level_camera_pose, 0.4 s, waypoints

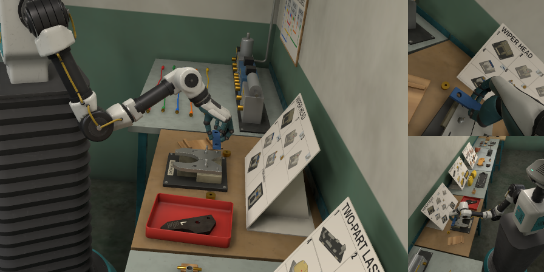R 99 650 1391, 2 100 0, 100 -2 1, 20, tips 14 28 124, 23 63 125, 5 63 125, -10 43 56, -22 42 51. Base. Camera 764, 4 42 90, 100 -9 0
R525663598502600500600498501020t500500500i500500500m500500500r500500500l500500500 B500500500

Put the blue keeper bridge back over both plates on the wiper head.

R517663586502600500600498497005t504534485i499482493m500485493
